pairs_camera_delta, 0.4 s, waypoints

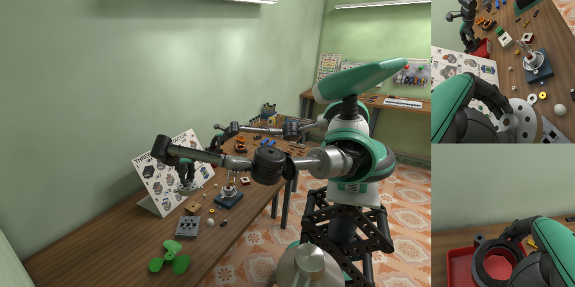R -8 34 1483, -37 87 32, -28 -43 86, 69, tips 16 8 125, 24 93 125, 6 91 125, -10 43 55, -22 42 50. L -108 144 892, 4 90 44, -38 42 -82, 17, tips 15 -30 124, 23 -62 125, 7 -63 126, -10 -42 56, -22 -42 51. Base. Camera 1578, -4 -90 -44

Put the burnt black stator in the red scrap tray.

R: position x=+0 y=+30 z=+13 rotation rx=+0.3 ry=-0.2 rz=+0.2 grip=-15 thumb thumb_x=+3 thumb_y=+30 thumb_z=-5 index index_x=-1 index_y=-14 index_z=+1 middle middle_x=+0 middle_y=-16 middle_z=-2 ring ring_x=+0 ring_y=+0 ring_z=+0 little little_x=+1 little_y=-1 little_z=+0 | L: position x=+1 y=+0 z=-1 grip=-15 thumb thumb_x=+2 thumb_y=-21 thumb_z=-7 index index_x=-2 index_y=+10 index_z=-3 middle middle_x=-1 middle_y=+12 middle_z=-5 ring ring_x=+0 ring_y=+0 ring_z=+0 little little_x=+0 little_y=+0 little_z=+0 | base forward=+0 left=+0 turn_left=+0.0
